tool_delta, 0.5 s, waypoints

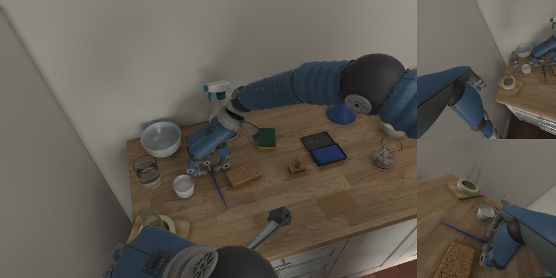R -76 861 644, 0 100 0, -97 0 -23, 7, tips 29 52 176, 32 98 178, 11 70 120, -18 64 106. L -112 570 174, 0 100 0, 86 0 -51, 154, tips 26 17 196, 37 -167 198, 7 -168 200, -22 -169 194. Camera 1775, -7 73 68, 100 10 0

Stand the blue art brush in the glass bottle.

R500500503500500500495t500505500i500496501m500500500r500501499 L500501500500500500500
